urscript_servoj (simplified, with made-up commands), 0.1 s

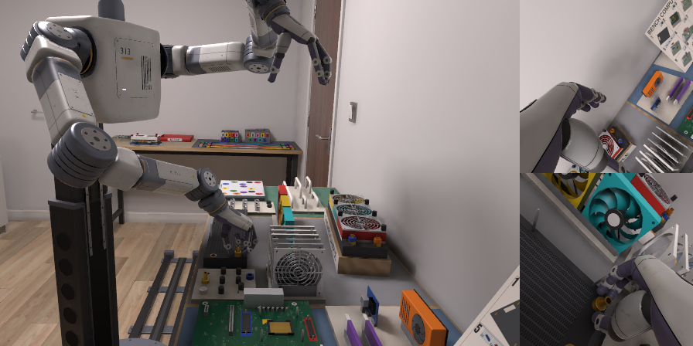R joints 49 28 -96 96 16 -47 60, 461 -4 848, 0 0 -100, 82 57 0, 23, tips 15 28 124, 24 66 125, 6 66 125, -10 40 66, -21 39 59. L joints 93 4 -68 76 52 -98 63, 622 -61 1314, 0 0 -100, -100 0 0, 96, tips 15 12 123, 21 -106 124, 4 -106 125, -13 -107 122, -28 -104 102. Torso joints 860. Base. Camera 888 -906 1299, -37 90 -22, 92 39 3
right: servoj([0.8587, 0.4845, -1.6769, 1.6800, 0.2775, -0.8284, 1.0504])
right: rq_move(195)
right: set_thumb([0.015, 0.028, 0.124])
right: set_index([0.024, 0.066, 0.125])
right: set_middle([0.006, 0.066, 0.125])
right: set_ring([-0.010, 0.040, 0.066])
right: set_little([-0.021, 0.039, 0.059])
left: servoj([1.6289, 0.0704, -1.1853, 1.3308, 0.9163, -1.7089, 1.0968])
left: rq_move(0)
left: set_thumb([0.015, 0.012, 0.123])
left: set_index([0.021, -0.106, 0.124])
left: set_middle([0.004, -0.106, 0.125])
left: set_ring([-0.013, -0.107, 0.122])
left: set_little([-0.028, -0.104, 0.102])
set_torso([0.860])
set_base([0.000, 0.000, 0.0000])

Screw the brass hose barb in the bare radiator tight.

right: servoj([0.8585, 0.4837, -1.6763, 1.6796, 0.2775, -0.8292, 1.0516])
right: rq_move(213)
right: set_thumb([0.015, 0.031, 0.124])
right: set_index([0.024, 0.061, 0.125])
right: set_middle([0.006, 0.062, 0.125])
right: set_ring([-0.010, 0.040, 0.065])
left: servoj([1.6287, 0.0710, -1.1852, 1.3318, 0.9164, -1.7090, 1.0970])
set_base([0.000, 0.000, -0.0001])
